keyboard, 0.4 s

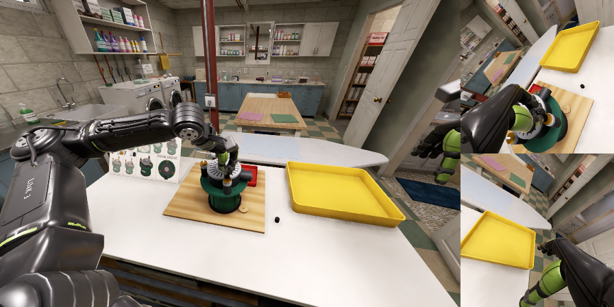R 470 219 291, 0 100 0, 50 0 87, 96, tips 15 -12 123, 21 106 124, 4 106 125, -13 107 122, -28 104 102. L -9 317 388, 0 100 1, -66 1 -75, 0, tips 14 -40 124, 23 -51 125, 6 -50 124, -10 -40 65, -21 -39 59. Base. Camera 1429, 0 54 84, 100 0 0

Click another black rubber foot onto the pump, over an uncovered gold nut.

L> r5 w1 ring 0 1 -3 little 0 0 -3
